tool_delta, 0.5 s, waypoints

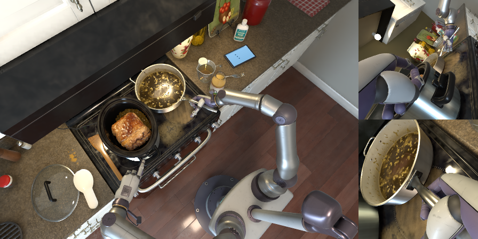R 44 1105 489, -80 34 -49, -25 56 79, 26, tips 1 -3 136, 23 40 92, 6 39 89, -12 37 85. L -206 977 108, -8 85 51, -35 46 -81, 0, tips 36 -86 104, 29 -124 133, 6 -27 83, -11 -24 77. Camera 1173, -1 93 36, 100 1 0

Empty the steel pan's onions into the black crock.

R504504508500498510499t500501500i500501497m500500501r500500501 L466566538483474555500t500500500i500500500m500500501r500500500
